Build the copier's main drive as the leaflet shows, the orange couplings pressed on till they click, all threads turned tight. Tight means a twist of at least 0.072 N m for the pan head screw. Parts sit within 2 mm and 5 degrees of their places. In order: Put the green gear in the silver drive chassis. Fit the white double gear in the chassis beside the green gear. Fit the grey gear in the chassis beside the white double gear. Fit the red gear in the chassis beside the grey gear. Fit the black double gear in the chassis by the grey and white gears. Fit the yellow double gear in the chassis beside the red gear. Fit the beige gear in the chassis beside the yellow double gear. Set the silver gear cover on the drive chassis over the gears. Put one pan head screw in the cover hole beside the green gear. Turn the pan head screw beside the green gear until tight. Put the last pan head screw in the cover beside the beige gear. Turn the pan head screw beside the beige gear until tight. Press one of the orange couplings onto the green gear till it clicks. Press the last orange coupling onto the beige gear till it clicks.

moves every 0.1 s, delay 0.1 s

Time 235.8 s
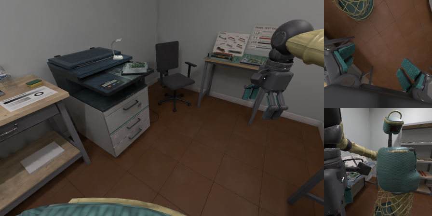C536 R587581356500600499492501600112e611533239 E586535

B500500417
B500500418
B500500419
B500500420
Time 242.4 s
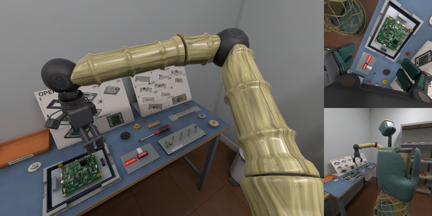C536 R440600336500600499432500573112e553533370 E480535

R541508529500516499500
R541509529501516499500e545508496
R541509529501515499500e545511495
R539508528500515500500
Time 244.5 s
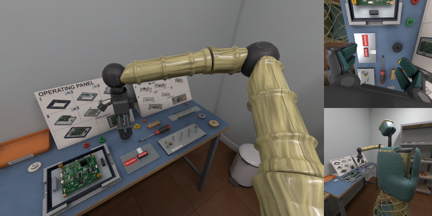C536 R458614368501600499473501596096e577542371 E480535

R451518517
R451517517
R453517517
R460515515501499501500e461514504
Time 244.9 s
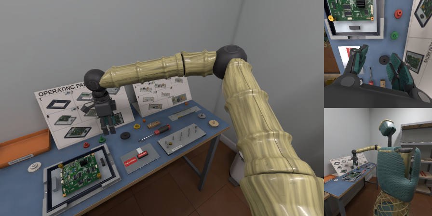C536 R437622376501600499473501596061e555546375 E480535

R467514512
R477512508
R486511505
R491512503
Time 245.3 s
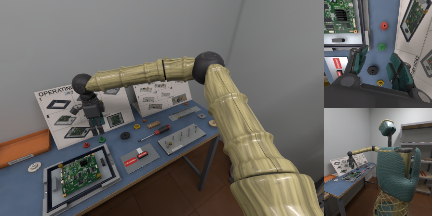C536 R422629381501600500472501596061e540551376 E480535

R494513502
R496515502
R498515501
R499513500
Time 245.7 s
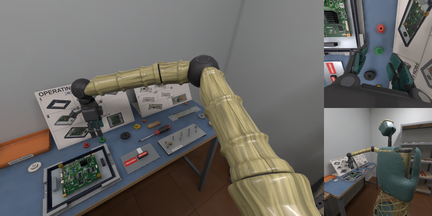C536 R419635382500600500472500596061e537555376 E480535

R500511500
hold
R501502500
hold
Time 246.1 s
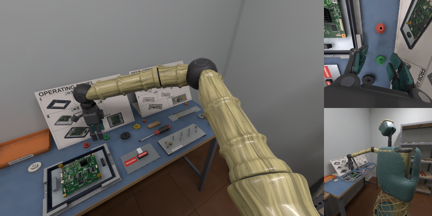C536 R419640382500600500472500596061e537557377 E480535

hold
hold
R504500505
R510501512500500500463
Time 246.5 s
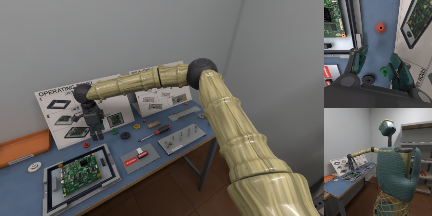C536 R419640382500600500472500596061e537557377 E480535

R517502520
R519504523
R513512516
R505519506
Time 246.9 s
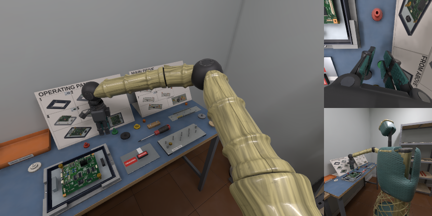C536 R425641390500600500472500596023e542558378 E480535

R500518501
R499512500
R500508499500500500477
hold
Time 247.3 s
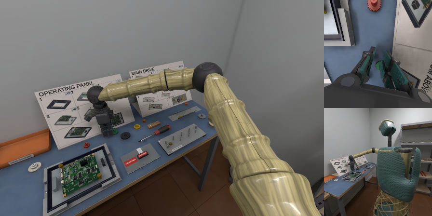C536 R427648392500600500472500596024e543561378 E480535

hold
hold
hold
hold
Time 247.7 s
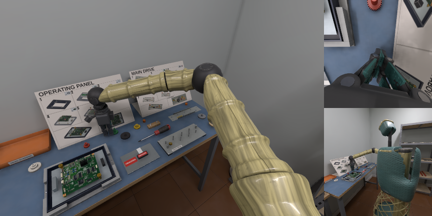C536 R427649392500600500472500596000e543562378 E480535

R499500500500500500532
hold
hold
hold
hold
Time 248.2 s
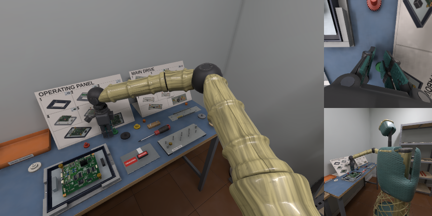C536 R427649392500600500472500596032e543562378 E480535

hold
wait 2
R500493499
R500487499
R500481499e502494499
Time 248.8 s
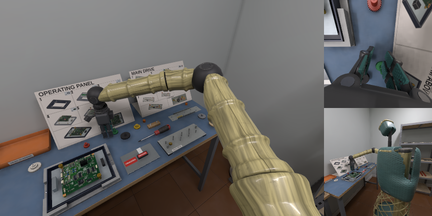C536 R427647392500600500472500596032e543561378 E480535

R500478500500500500528
R497484500
R496494499
R496500498
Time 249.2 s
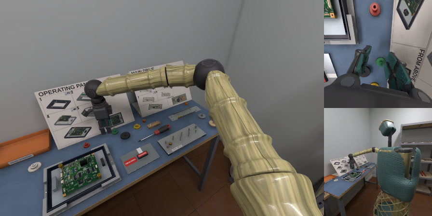C536 R426640392500600500472500596057e543558378 E480535

R499500500
R500500500
hold
hold
hold
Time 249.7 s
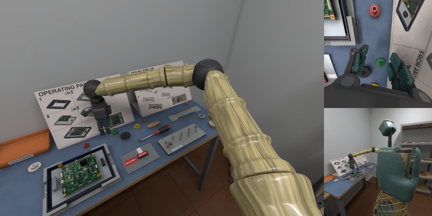C536 R425640391500600500472500596060e543558378 E480535

R502499502500498500500
R505497505500496500500
R509496509500492499500
R511495511500489499500
